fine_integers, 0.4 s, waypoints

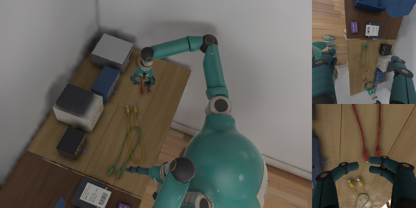R 492 -343 873, 2 10 -99, -96 -29 -5, 21, tips 0 -20 129, 12 18 130, -12 18 130. L 278 228 1185, 38 0 -92, 92 0 38, 126, tips 0 75 145, 12 -74 147, -12 -74 147. Base. Camera 253 541 2221, 8 -51 -86, -94 -33 11
49167,-34329,87310,-24514,18092,741,2087,0,-1976,12928,1151,1820,13028,-1151,1820,13029,27770,22766,118532,20064,20022,3969,12610,0,7514,14544,1151,-7403,14656,-1151,-7404,14655,0,0,0

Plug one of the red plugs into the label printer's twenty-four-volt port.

49181,-34298,85133,-25048,17844,979,2126,0,-1991,12943,1151,1862,13045,-1151,1862,13046,27770,22775,118528,20088,20005,3968,12610,0,7514,14544,1151,-7403,14656,-1151,-7404,14655,-3,5,0
